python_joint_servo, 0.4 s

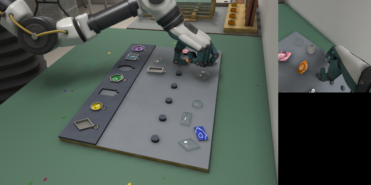R joints 36 22 73 0 -74 31, 590 -466 37, 0 0 -100, 78 -62 0, 26, tips 17 18 107, 17 75 108, 7 43 74, -10 40 66, -22 39 59. Torso joints 312. Base. Camera 272 -967 380, 23 78 -59, 94 -34 -8
arm.servo_j([0.624, 0.392, 1.270, 0.006, -1.299, 0.549])
arm.gripper.move(0.026)
arm.move_thumb(0.017, 0.018, 0.107)
arm.move_index(0.017, 0.075, 0.108)
arm.move_middle(0.007, 0.043, 0.074)
arm.move_ring(-0.010, 0.040, 0.066)
arm.move_little(-0.022, 0.039, 0.059)
torso.move(0.312)
base.move(0.000, 0.000, 0.000)

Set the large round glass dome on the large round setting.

arm.servo_j([0.692, 0.403, 1.118, 0.012, -1.204, 0.519])
arm.gripper.move(0.027)
arm.move_middle(0.007, 0.043, 0.073)
arm.move_ring(-0.010, 0.040, 0.065)
arm.move_little(-0.021, 0.039, 0.059)
